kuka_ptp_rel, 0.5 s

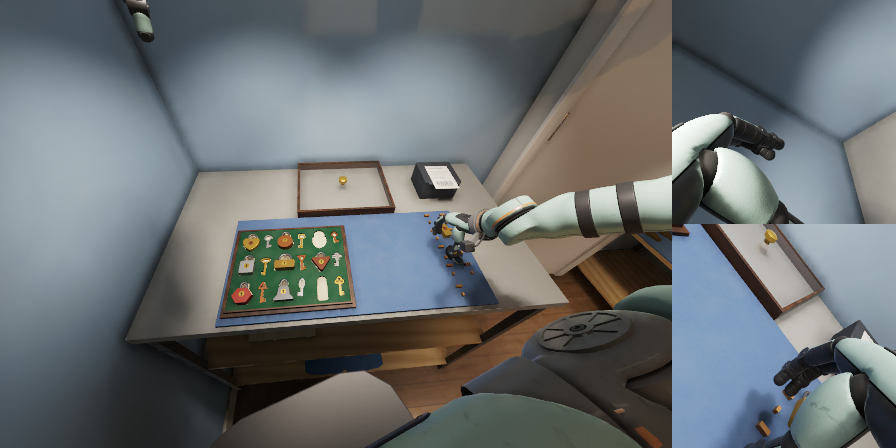R joints 27 113 -63 129 35 -31 95, 347 -444 76, 0 1 -100, 99 -13 0, 51, tips 13 7 105, 20 71 106, 5 72 106. L joints 150 42 -102 83 132 -100 100, 479 27 515, 13 15 -98, -98 -10 -15, 81, tips 13 10 103, 18 -89 104, 3 -90 105. Torso joints 288. Base. Head -22 45. Camera 108 -33 564, 60 -27 -75, -38 -93 3

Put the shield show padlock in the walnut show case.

R: PTP_REL {A1 -1.76, A2 1.16, A3 -3.52, A4 -3.92, A5 -7.85, A6 2.77, A7 9.93}
R: GRIP(51.5)
L: PTP_REL {A1 0.00, A2 0.06, A3 0.00, A4 0.05, A5 -0.02, A6 0.02, A7 -0.01}
